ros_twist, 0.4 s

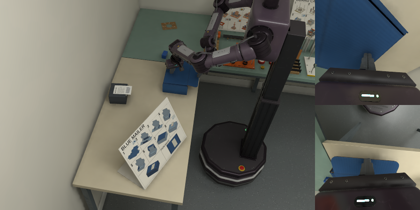R 362 -53 899, 28 2 -96, -26 96 -5, 0. L 544 -25 914, 19 -15 -97, 81 58 7, 0. Base. Camera 216 1504 2382, 18 -63 -76, -96 -27 0

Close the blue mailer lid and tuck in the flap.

right_twist: {linear: {x: 0.000, y: 0.004, z: -0.103}, angular: {x: -0.01, y: -0.04, z: 0.01}}
right_gripper: {position: 0.000}
left_twist: {linear: {x: -0.003, y: 0.001, z: -0.001}, angular: {x: -0.01, y: 0.00, z: -0.01}}
left_gripper: {position: 0.005}
cmd_vel: {linear: {x: 0.000, y: 0.000}, angular: {z: 0.000}}
